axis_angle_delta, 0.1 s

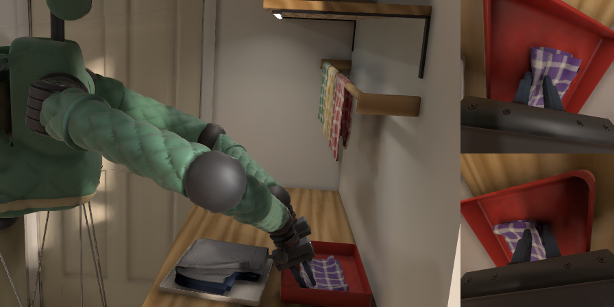R 753 -313 830, 47 -12 -88, -84 23 -48, 21. L 797 -153 829, 46 -13 -88, 84 -23 48, 21. Base. Camera 250 -1641 1529, 19 95 -23, 98 -18 5

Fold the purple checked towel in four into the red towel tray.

right position: -0.2 0.1 0.6; rotation: -0.73 -0.65 0.18 0.1; gripper: 2.1
left position: -0.2 0.0 0.6; rotation: 0.97 -0.23 -0.12 0.2; gripper: 2.1
base: 0.0 0.0 0.0
